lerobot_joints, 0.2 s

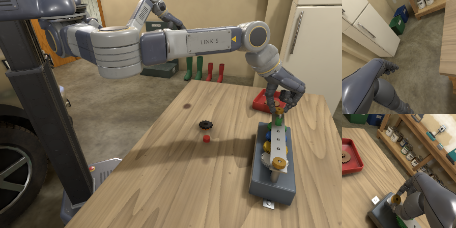R joints 63 92 -91 57 80 -53 20, 616 -533 115, 3 -1 -100, 93 -38 3, 8, tips 16 31 124, 15 64 125, 7 45 63, -10 42 56, -22 42 51. L joints -47 70 51 99 -49 -98 -28, 542 133 186, 0 0 -100, -100 0 0, 96, tips 15 12 123, 21 -106 124, 4 -106 125, -13 -107 122, -28 -104 102. Torso joints 535. Base. Camera 174 -912 429, 25 81 -53, 95 -32 -5
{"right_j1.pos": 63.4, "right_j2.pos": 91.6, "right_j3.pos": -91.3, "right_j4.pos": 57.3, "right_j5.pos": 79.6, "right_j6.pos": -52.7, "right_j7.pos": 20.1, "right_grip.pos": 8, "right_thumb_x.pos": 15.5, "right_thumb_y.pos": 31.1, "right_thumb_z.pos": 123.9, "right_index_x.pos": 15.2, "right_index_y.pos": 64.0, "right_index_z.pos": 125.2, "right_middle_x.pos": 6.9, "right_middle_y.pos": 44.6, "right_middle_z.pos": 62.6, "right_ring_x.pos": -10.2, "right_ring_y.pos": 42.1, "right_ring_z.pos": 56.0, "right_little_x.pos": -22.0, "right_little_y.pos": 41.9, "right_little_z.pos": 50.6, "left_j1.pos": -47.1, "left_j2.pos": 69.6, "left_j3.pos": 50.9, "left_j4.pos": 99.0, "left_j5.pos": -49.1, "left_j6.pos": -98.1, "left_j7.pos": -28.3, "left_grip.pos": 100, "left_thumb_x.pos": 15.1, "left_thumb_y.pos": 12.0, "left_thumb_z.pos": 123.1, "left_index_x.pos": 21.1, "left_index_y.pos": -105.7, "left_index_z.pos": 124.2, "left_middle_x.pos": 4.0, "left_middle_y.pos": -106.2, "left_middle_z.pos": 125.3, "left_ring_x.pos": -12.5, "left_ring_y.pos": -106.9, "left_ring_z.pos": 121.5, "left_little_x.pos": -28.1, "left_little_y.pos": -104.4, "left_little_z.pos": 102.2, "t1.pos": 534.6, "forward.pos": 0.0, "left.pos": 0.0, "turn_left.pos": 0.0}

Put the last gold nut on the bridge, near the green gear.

{"right_j1.pos": 61.7, "right_j2.pos": 93.0, "right_j3.pos": -93.7, "right_j4.pos": 58.1, "right_j5.pos": 74.2, "right_j6.pos": -55.1, "right_j7.pos": 34.0, "right_grip.pos": 0, "right_thumb_x.pos": 16.4, "right_thumb_y.pos": 45.0, "right_thumb_z.pos": 119.6, "right_index_x.pos": 17.9, "right_index_y.pos": 49.9, "right_index_z.pos": 120.5, "right_middle_x.pos": 6.9, "right_middle_y.pos": 44.1, "right_middle_z.pos": 62.9, "right_ring_x.pos": -10.4, "right_ring_y.pos": 42.0, "right_ring_z.pos": 56.3, "right_little_x.pos": -21.4, "right_little_y.pos": 41.5, "right_little_z.pos": 50.7, "left_j1.pos": -47.1, "left_j2.pos": 69.6, "left_j3.pos": 50.9, "left_j4.pos": 98.9, "left_j5.pos": -49.1, "left_j6.pos": -98.1, "left_j7.pos": -28.3, "left_grip.pos": 100, "left_thumb_x.pos": 15.1, "left_thumb_y.pos": 12.0, "left_thumb_z.pos": 123.1, "left_index_x.pos": 21.1, "left_index_y.pos": -105.7, "left_index_z.pos": 124.2, "left_middle_x.pos": 4.0, "left_middle_y.pos": -106.2, "left_middle_z.pos": 125.3, "left_ring_x.pos": -12.5, "left_ring_y.pos": -106.9, "left_ring_z.pos": 121.5, "left_little_x.pos": -28.1, "left_little_y.pos": -104.4, "left_little_z.pos": 102.2, "t1.pos": 534.6, "forward.pos": 0.0, "left.pos": 0.0, "turn_left.pos": 0.0}
